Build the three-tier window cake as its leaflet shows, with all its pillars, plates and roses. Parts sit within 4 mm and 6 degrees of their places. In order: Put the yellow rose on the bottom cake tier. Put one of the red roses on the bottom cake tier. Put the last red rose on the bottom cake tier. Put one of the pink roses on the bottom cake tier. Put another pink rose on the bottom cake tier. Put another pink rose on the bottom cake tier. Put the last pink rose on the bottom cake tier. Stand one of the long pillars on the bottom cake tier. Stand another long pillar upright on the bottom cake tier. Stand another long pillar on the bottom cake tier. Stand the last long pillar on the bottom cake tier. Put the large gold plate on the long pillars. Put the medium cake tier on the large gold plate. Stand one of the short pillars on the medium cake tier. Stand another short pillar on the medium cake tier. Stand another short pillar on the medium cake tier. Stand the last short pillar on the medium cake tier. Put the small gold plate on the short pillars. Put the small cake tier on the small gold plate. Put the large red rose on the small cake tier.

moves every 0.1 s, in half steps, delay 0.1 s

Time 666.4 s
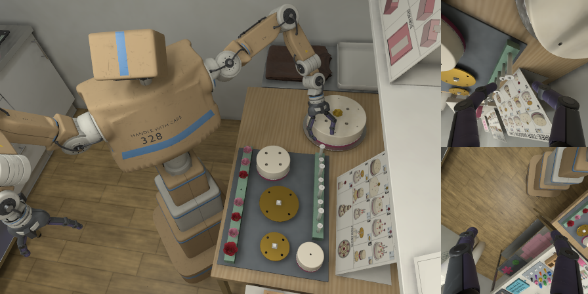C554 R361707333500600500588500548126t500426646i500574647e333636382 L573788460512582444598500521062t500540646i500461647e539687527

L424508438496538499500
L418510446496538499500
L416510452497536500500
L411510455497536500500
L409510461496538502500
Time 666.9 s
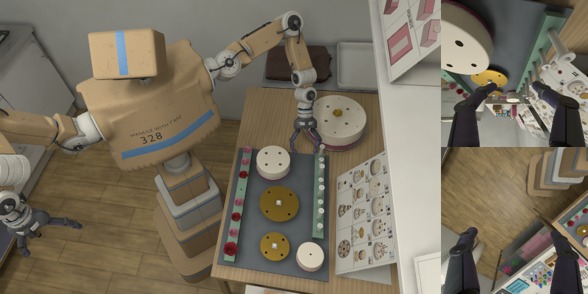C554 R361707333500600500588500548126t500426646i500574647e333636382 L553792447494581441599500490062t500540646i500461647e544691522

L406510469496538502500
L406508475497536500500
L403508482497536500500
L402508487496538502500
L403508492498538503500
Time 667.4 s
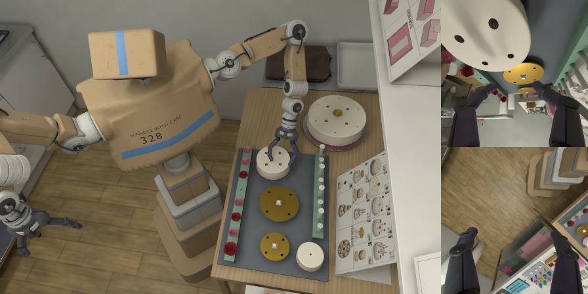C554 R361707333500600500588500548126t500426646i500574647e333636382 L527795440473579444590500456062t500540646i500461647e547697516

L401508495498538503500
L401510498498536503500
L404514501499536502500
L406518502499532502500
L413524502499524502500
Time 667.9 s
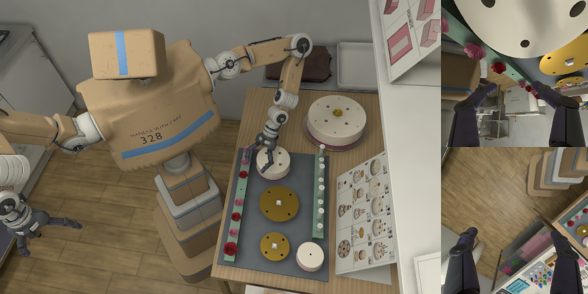C554 R361707333500600500588500548126t500426646i500574647e333636382 L500799439455577455571500429062t500540646i500461647e551706507

L440530503499514502500
L472530501
L489518502
L498504503
hold
